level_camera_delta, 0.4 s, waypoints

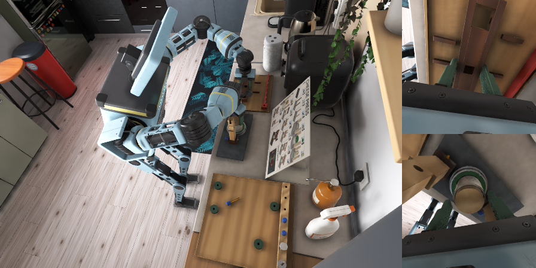R 4 1020 797, 1 100 -1, 62 -1 -78, 71. L 82 1091 1083, -1 100 -1, 97 0 -23, 43. Base. Camera 2028, -14 81 57, 99 17 0

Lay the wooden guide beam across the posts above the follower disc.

R500481500 L500481500500500500490
